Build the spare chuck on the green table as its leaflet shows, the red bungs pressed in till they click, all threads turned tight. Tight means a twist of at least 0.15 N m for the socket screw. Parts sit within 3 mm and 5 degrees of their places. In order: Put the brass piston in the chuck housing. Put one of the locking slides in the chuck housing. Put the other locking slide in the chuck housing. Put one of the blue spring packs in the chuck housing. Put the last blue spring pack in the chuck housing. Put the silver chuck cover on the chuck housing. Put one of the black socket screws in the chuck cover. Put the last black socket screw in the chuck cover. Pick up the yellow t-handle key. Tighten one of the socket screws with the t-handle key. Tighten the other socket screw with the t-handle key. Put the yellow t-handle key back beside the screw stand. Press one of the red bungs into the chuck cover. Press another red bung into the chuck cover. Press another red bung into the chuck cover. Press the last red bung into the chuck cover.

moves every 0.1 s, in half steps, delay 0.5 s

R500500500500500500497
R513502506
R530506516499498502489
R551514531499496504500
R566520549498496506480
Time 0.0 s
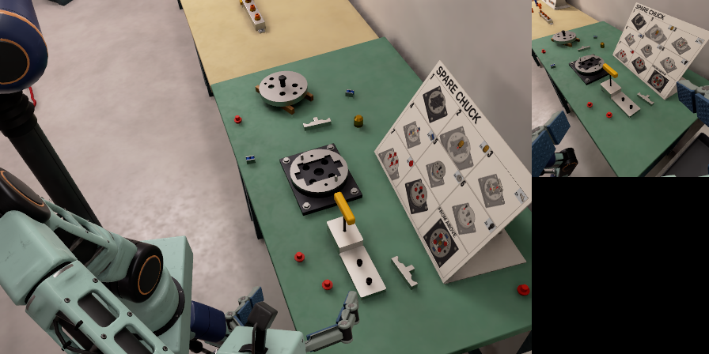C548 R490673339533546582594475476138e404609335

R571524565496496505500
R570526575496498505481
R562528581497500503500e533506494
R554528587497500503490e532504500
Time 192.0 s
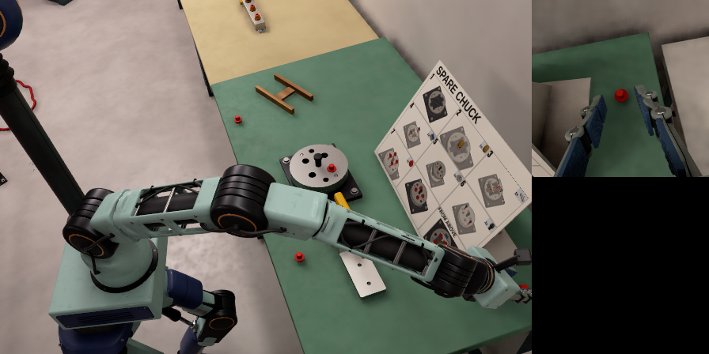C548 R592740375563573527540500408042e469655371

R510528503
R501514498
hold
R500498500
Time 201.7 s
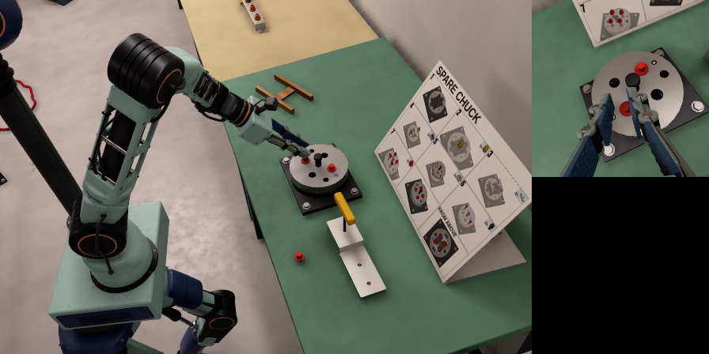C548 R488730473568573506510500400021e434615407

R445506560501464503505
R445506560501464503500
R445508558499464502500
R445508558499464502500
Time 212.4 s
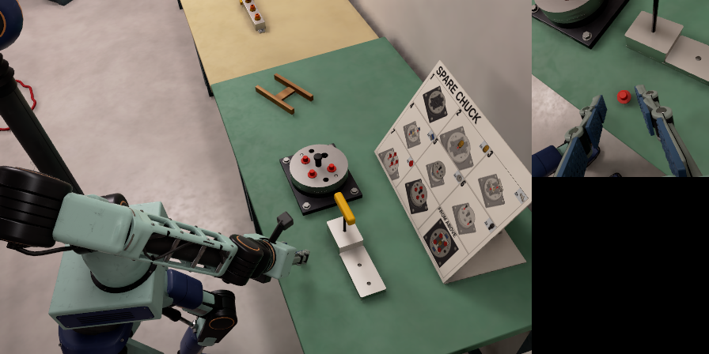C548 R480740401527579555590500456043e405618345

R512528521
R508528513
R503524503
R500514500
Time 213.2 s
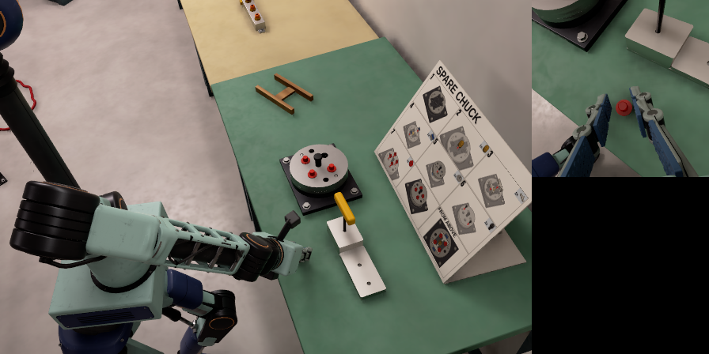C548 R483746406526580554590500456029e414623342

hold
hold
hold
hold
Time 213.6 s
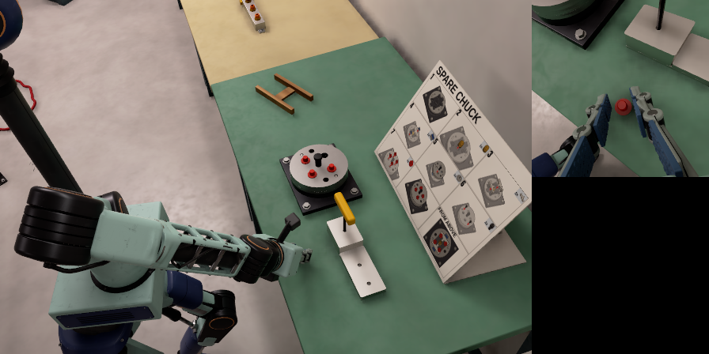C548 R483748406527580554590500456029e415624341

hold
hold
hold
R500480500
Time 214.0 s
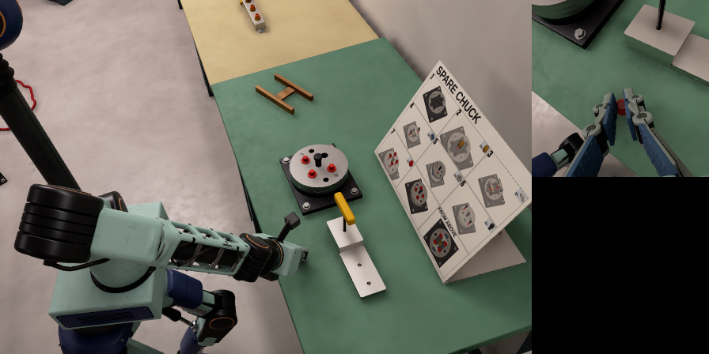C548 R483748406527580554590500456012e415623342

R500454500
R501428503500500500500
R504412506
R509406511e446454569
R513408519e454462569
R517420526e471472564
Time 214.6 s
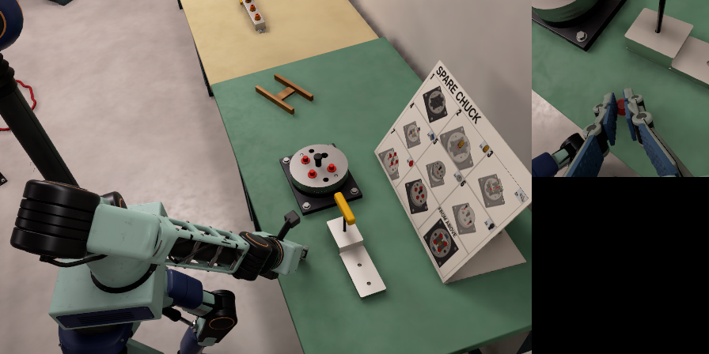C548 R484744406527580554590500455011e414622343

R522430535
R528446543
R534462549
R543476560
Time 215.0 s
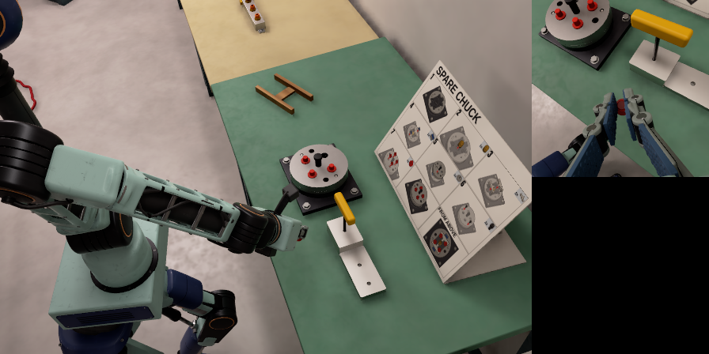C548 R485725408527580553589499455011e403611358

R548490571
R547498583
R544498592
R533498597
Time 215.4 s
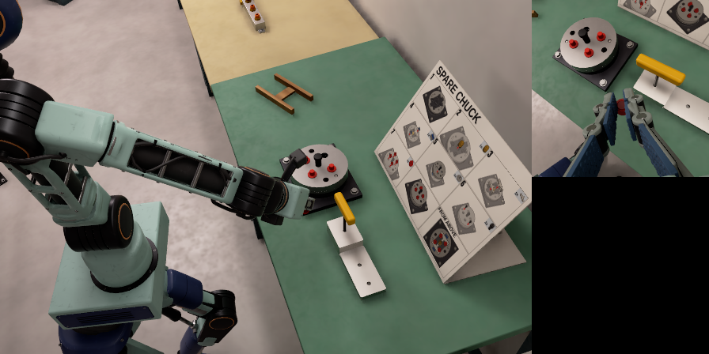C548 R490712416527580553589500455011e399606371

R523500598e546510521
R511500600e540508526
R503502600
R499510588
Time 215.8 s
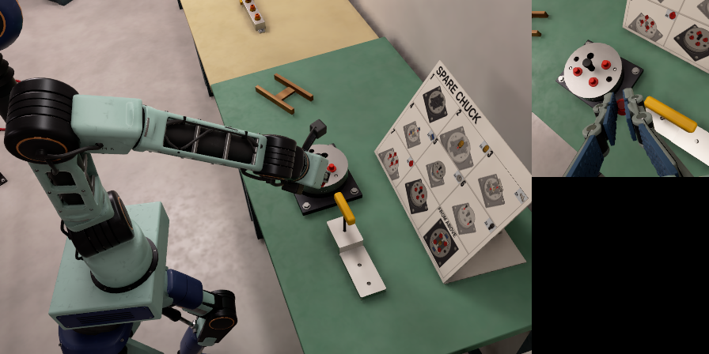C548 R500710432526580554590500456011e409607372

R497520575
R497536562
R498550550
R499564535
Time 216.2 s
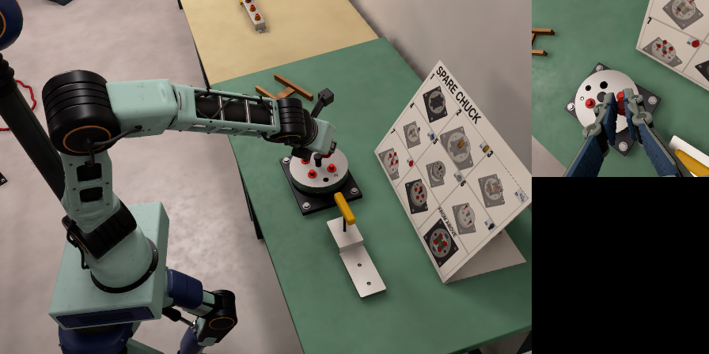C548 R504710454526580553590500456011e419609377

R499572523
R499564510
R499546502
R500524500
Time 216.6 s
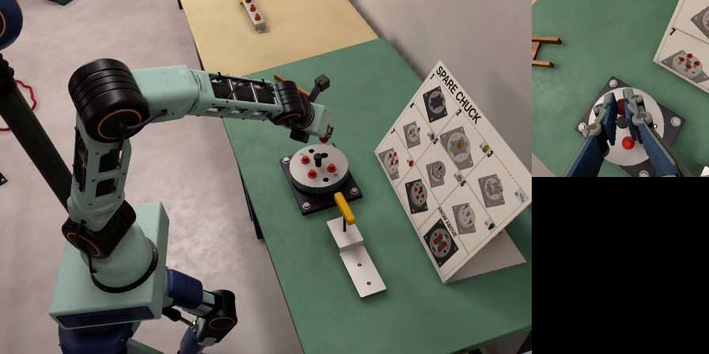C548 R503716470527580553590500456011e427611385

R500508500
hold
hold
hold
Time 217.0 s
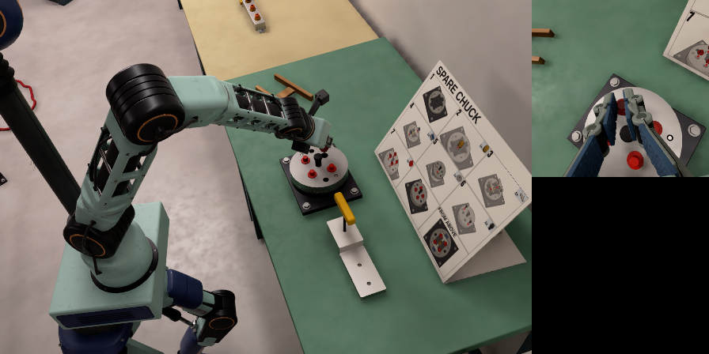C548 R503730475527580554590500456011e438616388

hold
R500504500
R500508500
R500510500
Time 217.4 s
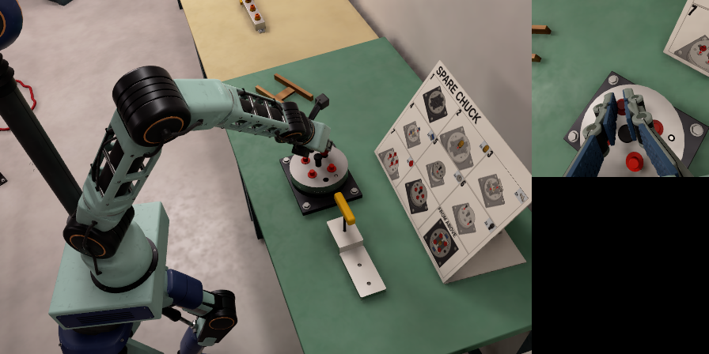C548 R503732475527580554590499455011e440618388

R500510500
R500510500
R500510500
R498512499
R498510499
R500500500
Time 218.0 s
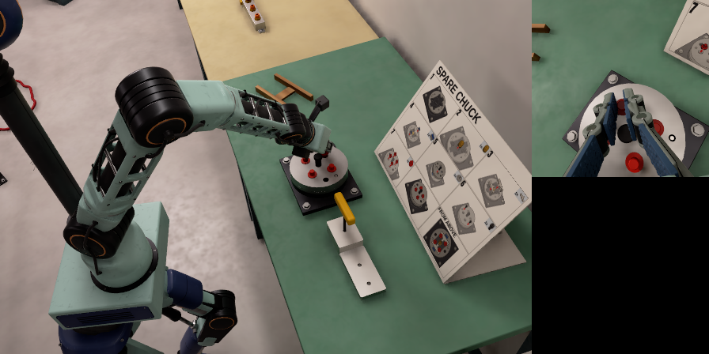C548 R503733475527580554590500456011e441618388

hold
hold
hold
hold
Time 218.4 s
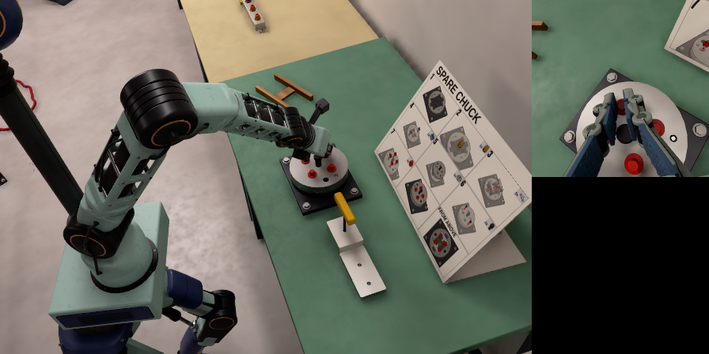C548 R503735475527580554590499456011e442619388

hold
hold
R500504500
R500508500
R501510498
R501512498
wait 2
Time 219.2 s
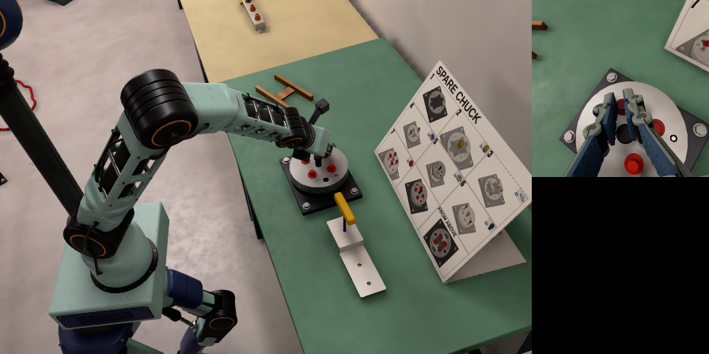C548 R503735475527580554590499456011e442619388

R501506498
R501502498
hold
R499500497
